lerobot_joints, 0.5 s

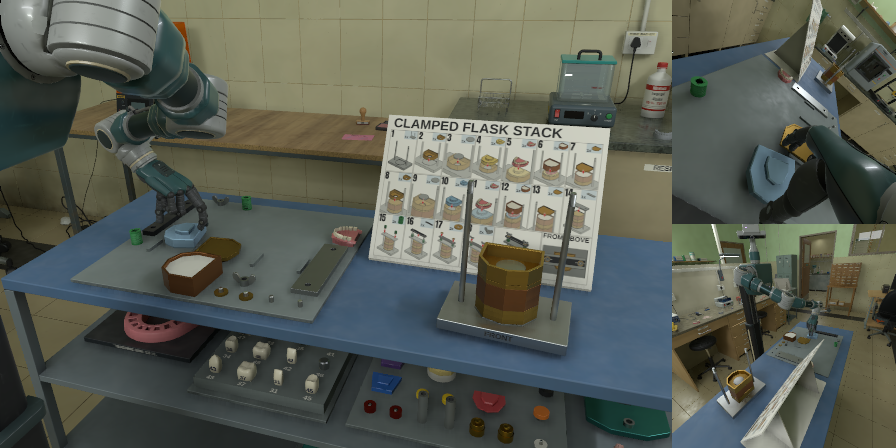R joints 62 -11 -95 52 53 -109 157, 504 90 905, 0 -1 -100, 1 -100 1, 90, tips 15 -6 125, 24 99 125, 6 99 125, -10 40 66, -21 39 59. Torso joints 848. Base. Camera -450 -585 1397, 86 29 -41, 31 -95 -2
{"j1.pos": 62.3, "j2.pos": -11.3, "j3.pos": -95.0, "j4.pos": 51.9, "j5.pos": 52.8, "j6.pos": -109.0, "j7.pos": 156.8, "grip.pos": 94, "thumb_x.pos": 15.1, "thumb_y.pos": -5.9, "thumb_z.pos": 124.6, "index_x.pos": 23.5, "index_y.pos": 99.5, "index_z.pos": 125.2, "middle_x.pos": 6.2, "middle_y.pos": 99.5, "middle_z.pos": 125.4, "ring_x.pos": -9.8, "ring_y.pos": 40.3, "ring_z.pos": 65.9, "little_x.pos": -21.3, "little_y.pos": 39.5, "little_z.pos": 59.5, "t1.pos": 848.2, "forward.pos": 0.0, "left.pos": 0.0, "turn_left.pos": 0.0}

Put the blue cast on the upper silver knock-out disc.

{"j1.pos": 62.3, "j2.pos": -10.9, "j3.pos": -94.9, "j4.pos": 52.5, "j5.pos": 52.7, "j6.pos": -109.1, "j7.pos": 156.9, "grip.pos": 94, "thumb_x.pos": 15.3, "thumb_y.pos": -5.3, "thumb_z.pos": 124.5, "index_x.pos": 23.4, "index_y.pos": 99.2, "index_z.pos": 125.9, "middle_x.pos": 6.2, "middle_y.pos": 99.2, "middle_z.pos": 125.4, "ring_x.pos": -9.9, "ring_y.pos": 40.3, "ring_z.pos": 65.9, "little_x.pos": -21.1, "little_y.pos": 39.5, "little_z.pos": 59.6, "t1.pos": 848.2, "forward.pos": 0.1, "left.pos": 0.0, "turn_left.pos": 0.0}
